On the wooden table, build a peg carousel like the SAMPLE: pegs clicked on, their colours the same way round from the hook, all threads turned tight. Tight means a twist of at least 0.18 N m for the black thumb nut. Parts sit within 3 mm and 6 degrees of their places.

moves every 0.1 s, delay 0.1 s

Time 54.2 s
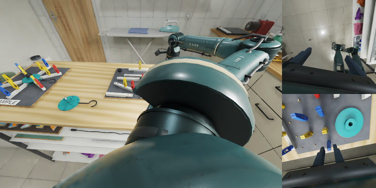C545 R548604386500600500508500600027e588539323 L409579183500600500544500590110e431537112 E435545

Re500501500
R500500500
R500500500500500500473
hold
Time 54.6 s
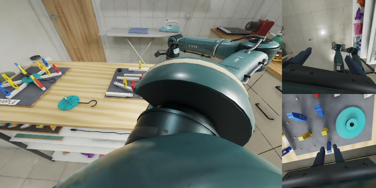C545 R548604386500600500508500600027e588539324 L409579183500600500544500590110e431537113 E435545

R500500500
hold
hold
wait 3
R497492503
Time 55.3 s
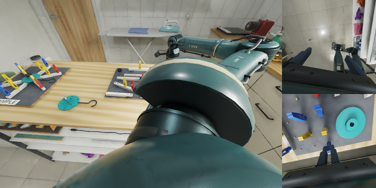C545 R548604386500600500508500600011e588539324 L409579183500600500544500590110e431537113 E435545

R493484508
R484484521500499499500
R475488533
R469490540500498500500
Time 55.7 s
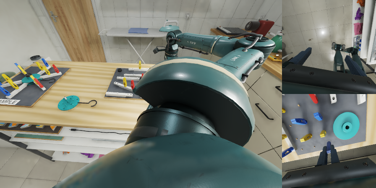C545 R543599392500600500507500600011e582538332 L409579183500600500544500590110e431537113 E435545

R467489542
R468489540501498500500
R468489541501498499500
R470489540501498499500
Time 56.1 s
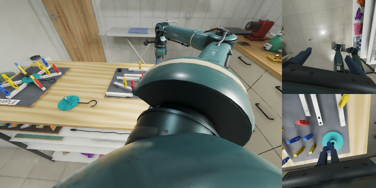C545 R531595408500600500505501600011e569539343 L409579183500600500544500590110e431537113 E435545

R472491537501498500500
R480500526
R489508514
R497508506
